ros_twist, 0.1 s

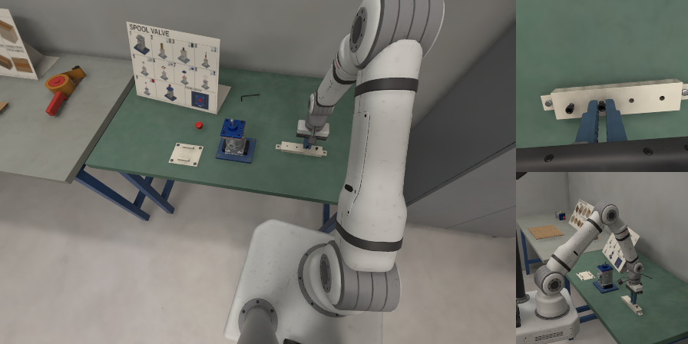R 535 119 39, -1 -1 -100, -12 99 0, 9. Camera -14 168 767, 45 13 -88, 28 -96 0

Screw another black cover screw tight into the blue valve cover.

twist: {linear: {x: 0.002, y: -0.005, z: 0.038}, angular: {x: 0.00, y: 0.00, z: 0.00}}
gripper: {position: 0.000}
